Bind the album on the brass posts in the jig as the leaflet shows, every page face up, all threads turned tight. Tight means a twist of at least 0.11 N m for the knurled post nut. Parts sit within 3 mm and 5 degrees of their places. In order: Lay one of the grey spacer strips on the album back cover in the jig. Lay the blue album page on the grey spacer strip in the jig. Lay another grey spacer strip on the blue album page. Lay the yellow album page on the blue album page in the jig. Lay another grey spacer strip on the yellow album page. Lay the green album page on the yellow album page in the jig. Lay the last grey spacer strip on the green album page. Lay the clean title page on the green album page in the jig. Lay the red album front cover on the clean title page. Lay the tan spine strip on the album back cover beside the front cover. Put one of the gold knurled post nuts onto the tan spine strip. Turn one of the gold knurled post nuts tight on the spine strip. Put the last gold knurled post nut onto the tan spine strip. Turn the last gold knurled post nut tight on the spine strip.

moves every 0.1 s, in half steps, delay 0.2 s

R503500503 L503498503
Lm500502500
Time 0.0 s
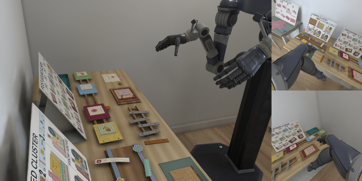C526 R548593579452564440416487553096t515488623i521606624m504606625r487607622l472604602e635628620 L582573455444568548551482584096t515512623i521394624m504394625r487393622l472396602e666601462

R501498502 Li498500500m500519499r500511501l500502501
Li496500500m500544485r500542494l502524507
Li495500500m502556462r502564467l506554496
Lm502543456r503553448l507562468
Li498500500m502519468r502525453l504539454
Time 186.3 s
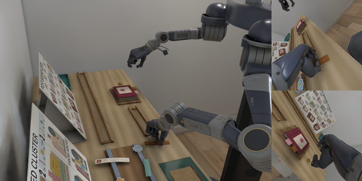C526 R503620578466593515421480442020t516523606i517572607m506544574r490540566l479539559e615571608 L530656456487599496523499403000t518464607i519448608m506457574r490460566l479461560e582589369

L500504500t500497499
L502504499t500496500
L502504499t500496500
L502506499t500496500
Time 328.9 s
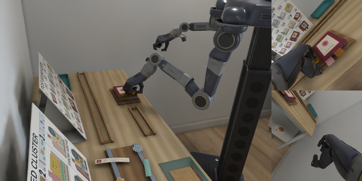C526 R547620667471593524408480467020t516523606i517572607m506544574r490540566l479539559e662571663 L504647547500600501595499530015t518474606i517432608m506457574r490459565l479462558e584626508

L504498499499414498500t500492500i501508500
L503498500499444498500t500497500i500501500
L502498499499472498500t500496499i500503499m500500498r500500498l500500499
Lt500496498i500504497m500500497r500500497l500500497
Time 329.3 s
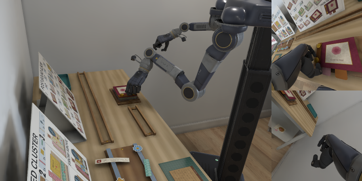C526 R547620667471593524408480467020t516523606i517572607m506544574r490540566l479539559e662571663 L505647547499600501560500580013t518473606i517433608m506457574r490460566l479461559e576622517

L502500496499524498500t501493497i501507497m500500497r500500497l501500497
L500500497499568498500m500500497r500500497
L500500497502598499500t501491497i501507498m500500497r500500497l501499498
L500500497502608499500m500500497r500500497l500500498
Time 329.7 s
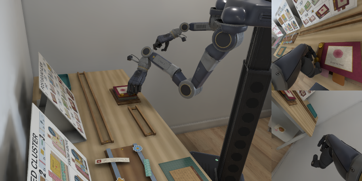C526 R547620667471593524408480467020t516523606i517572607m506544574r490540566l479539559e662571663 L505647547500600500561500579008t518470606i518437606m506457571r490460563l479461557e577623516

L499500498500608500500i501508497m500500497r500500497l500500498
L499500498501608502500t500491496m500500497r500500497l500500498
L499500498501606502500m500500497l500499498
L499502498500604503500m500500497r500499497l500499498
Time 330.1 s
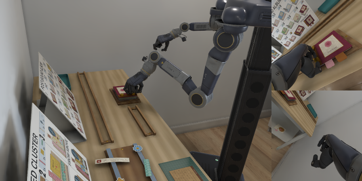C526 R547620667471593524408480467020t516523606i517572607m506544574r490540566l479539559e662571663 L504647547501600500598499521007t518469606i518437607m506457568r490460561l479460555e586627506

L498502501501604502500
L498502501500606500500m500499498l500499498
L498502501500608500500
L500502500500608500500r499499499
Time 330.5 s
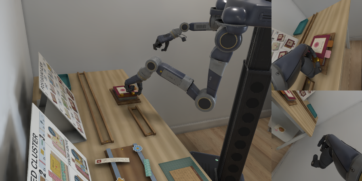C526 R547620667471593524408480467020t516523606i517572607m506544574r490540566l479539559e662571663 L504647547501600500577499437007t518469606i518437607m506457564r490459557l479459552e586627502

L501504502500608500500
L501504502500610500500
L501502502499588498500m500499499r500498500
L503502500499546498500
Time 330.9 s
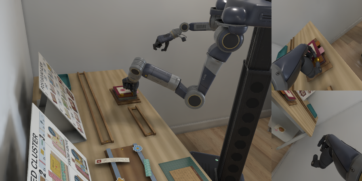C526 R547620667471593524408480467020t516523606i517572607m506544574r490540566l479539559e662571663 L504647548500600500507500400008t519469606i518437607m506456563r490459556l478458551e568622503

hold
L502502499
hold
Lt499495498i501505498
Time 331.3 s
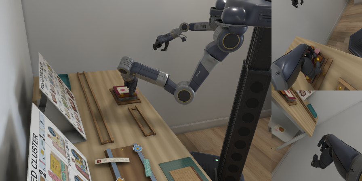C526 R546620667471593524408480467020t516523606i517572607m506544574r490540566l479539559e662571663 L504647548500600501477500403009t519469606i518437607m506455563r490457556l478458551e563619503

L502502499499498498500t500499500i500501500
L502502499499492498500t500502500i500499500
L502504499499486498500t500503501i500497500
L502502499499468498500t500504500i500496500
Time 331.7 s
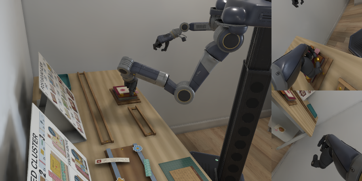C526 R547620667471593524408480467020t516523606i517572607m506544574r490540566l479539559e662571663 L504647548500600501478501402009t519469606i518437607m506455563r490457556l478458551e563619503

L502500499499434498500
L503498497499408498500i500499500
L503498495498400501500
L503498495500400503500t499500500m500501505r500502503l500501504
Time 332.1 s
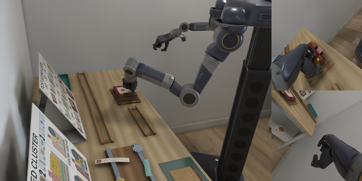C526 R546620667471593524408480467020t516523606i517572607m506544574r490540566l479539559e662571663 L504648548502600499524499403015t519474606i518433607m506455563r490457556l478458551e574624503

L502498496501400502500i499499500m500502507r500501503l500501503
L503498497500400500500m500501508r500502507l501502506
L503500497498402501500t499500500m500500506r500500504l500500503
L503500497498400501500m500500505r500500504l500500503
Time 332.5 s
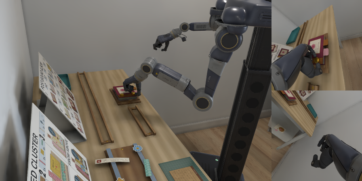C526 R547620667471593524408480467020t516523606i517572607m506544574r490540566l479539559e662571663 L504648547502600500579499438014t518474606i517433607m506456568r490458559l478460554e586627502

L504500499498400501500r500500502l500500502
L503500500498400501500r500500502
L502498499498400501500
L502500499499398498500r500501501l501500501
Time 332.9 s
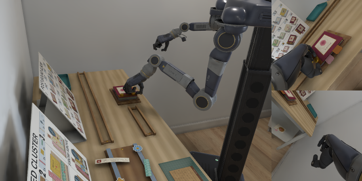C526 R547620667471593524408480467020t516523606i517572607m506544574r490540566l479539559e662571663 L505648547501600500600499509014t517474606i517432607m506457574r490459564l478460558e589627504

L502500499499398498500r500501501
L503498497499412498500t500495500i501507501r500501501l501501501
L504498499499442498500i501510501
L504498499499470498500i500505500
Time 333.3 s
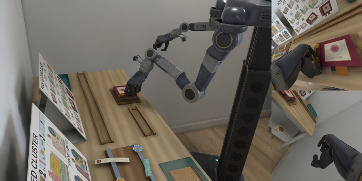C526 R546620667471593524408480467020t516523606i517572607m506544574r490540566l479539559e662571663 L505648547500600500562500579013t517473606i517433607m506457574r490460565l479461559e576622517

Lt500501500i500501499
L500500497500518500500t501497498i501504497m500500499r500500499l500499499
L500500497500564500500t501493497i502507496m500500497r500500497l500500498
L500500497500596500500t501491496i502509495l501500497
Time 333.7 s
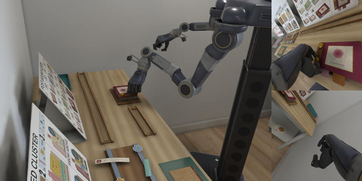C526 R547620667471593524408480467020t516523606i517572607m506544574r490540566l479539559e662571663 L505647547501600500552500585010t517471607i518437608m506457574r490460566l479461559e574621520

L500498497500606500500t500491497i501510496m500500497r500500497l501500497
L499498498500608500500m500500497r500500497
L499498498500608500500m500500497r500500497l500500498
L500500500503606500500t500491496m500500497r500500497l500500498
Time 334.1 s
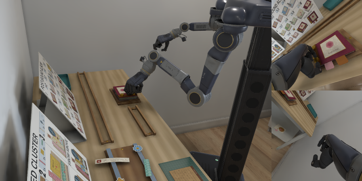C526 R547620667471593524408480467020t516523606i517572607m506544574r490540566l479539559e662571663 L504648547501600499598499522008t518470606i518438608m506457570r490460562l479461556e586627506

L499500498503604500500
L499500498500604500500i502510495m500500497r500499497l500499498
L499500498500606500500
L499502498502608499500
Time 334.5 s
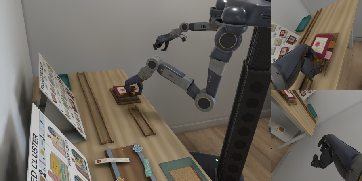C526 R547620667471593524408480467020t516523606i517572607m506544574r490540566l479539559e662571663 L504648547501600499584498446008t518470607i518438608m506456567r490460559l479461554e588627502

L500502500502608499500m500499498r499499498l500499499
L500502500502608499500
L501502502500608497500
L500502500500592497500m500499499r500498499l500499499
